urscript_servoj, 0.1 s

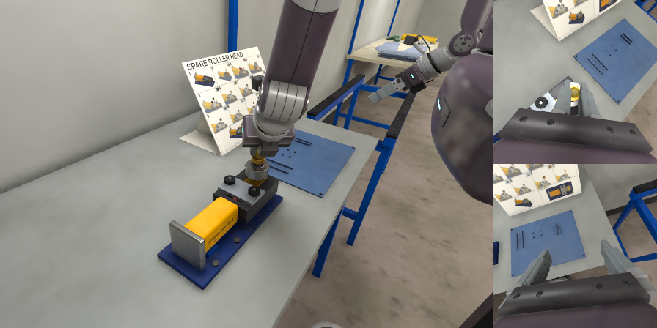R joints 73 23 51 115 -59 -47 169, 276 -413 204, 68 -7 -73, -11 -99 -1, 94. L joints -12 19 79 71 132 33 12, 435 17 147, 42 -50 -76, -76 -65 0, 18. Torso joints 926. Base. Camera 175 482 448, 45 -71 -54, -83 -56 6
servoj([1.2683, 0.4044, 0.8822, 2.0126, -1.0237, -0.8242, 2.9551]) # right
rq_move(0) # right
servoj([-0.2084, 0.3328, 1.3820, 1.2425, 2.3123, 0.5746, 0.2115]) # left
rq_move(206) # left
set_torso([0.926])
set_base([0.000, 0.000, 0.0000])

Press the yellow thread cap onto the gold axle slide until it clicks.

servoj([-0.2077, 0.3290, 1.3796, 1.2474, 2.3084, 0.5727, 0.2151]) # left
rq_move(255) # left
